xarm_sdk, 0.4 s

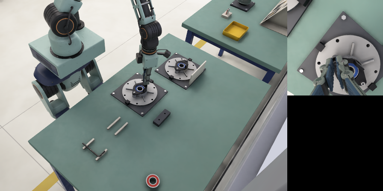R 351 187 922, 0 0 -100, 83 -55 -1, 8. Camera 837 -452 1769, -39 51 -77, 75 66 5
arm.set_servo_cartesian([350.8, 187.0, 922.3, -179.7, 0.0, 56.5])
arm.set_gripper_position(47)

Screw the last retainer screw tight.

arm.set_servo_cartesian([351.0, 186.2, 922.3, -179.8, 0.2, 55.9])
arm.set_gripper_position(110)
